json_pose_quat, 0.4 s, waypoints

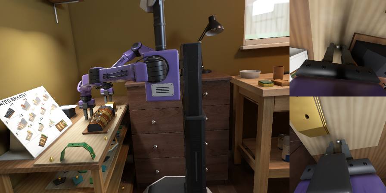R 508 -349 41, 0 0 -100, 100 8 0, 26. L 554 -67 23, 0 0 -100, -100 -8 0, 27. Base. Camera -12 1118 444, 15 -96 -24, -99 -13 -8
{"right": {"position": [0.508, -0.349, 0.041], "rotation": [0.001, -0.677, -0.736, -0.001], "gripper": 0.026}, "left": {"position": [0.554, -0.067, 0.023], "rotation": [0.002, -0.735, 0.678, 0.000], "gripper": 0.027}, "base": [0.000, 0.000, 0.000]}

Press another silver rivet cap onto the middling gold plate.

{"right": {"rotation": [0.000, -0.677, -0.736, -0.001]}, "left": {"position": [0.555, -0.067, 0.021], "rotation": [0.002, -0.735, 0.678, -0.001], "gripper": 0.009}}
